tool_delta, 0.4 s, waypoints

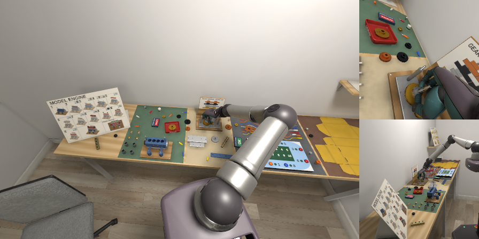R 203 832 657, -2 100 2, -65 -3 76, 7, tips 17 32 106, 18 62 108, 6 45 63, -10 43 56, -22 42 51. Base. Camera 879, 0 78 63, 100 0 0

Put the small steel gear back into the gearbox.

R500500500500500500509t500494500i500506500m500500500r500499500l500500500 B500500500
